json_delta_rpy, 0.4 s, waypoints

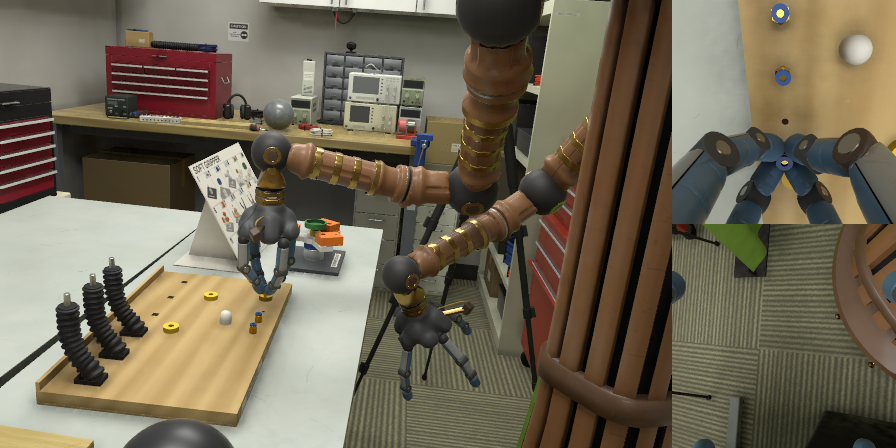R 360 17 620, 5 -52 -85, -13 84 -52, 195, tips 0 -110 179, 109 0 179, 0 109 179, -109 0 179. L 482 411 821, 0 0 -100, -13 99 0, 8, tips 0 14 179, 13 0 179, 0 -14 179, -15 0 179. Base. Camera -601 907 1311, 82 -50 -28, -50 -86 7

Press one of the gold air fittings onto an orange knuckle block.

{"right": {"position": {"x": 0.0, "y": -0.2, "z": -0.1}, "index": {"index_x": -0.1, "index_y": 0.0, "index_z": 0.0}, "middle": {"middle_x": 0.0, "middle_y": -0.1, "middle_z": 0.0}, "ring": {"ring_x": 0.1, "ring_y": 0.0, "ring_z": 0.0}}, "left": {"position": {"x": 102.3, "y": -96.5, "z": 56.5}, "rotation": {"roll": -0.3, "pitch": -0.2, "yaw": -0.9}, "grip": 0.00, "thumb": {"thumb_x": 0.0, "thumb_y": -8.8, "thumb_z": -4.9}, "index": {"index_x": -13.6, "index_y": -0.1, "index_z": -7.8}, "middle": {"middle_x": -0.2, "middle_y": 14.7, "middle_z": -8.4}, "ring": {"ring_x": 15.4, "ring_y": 0.2, "ring_z": -8.4}}}
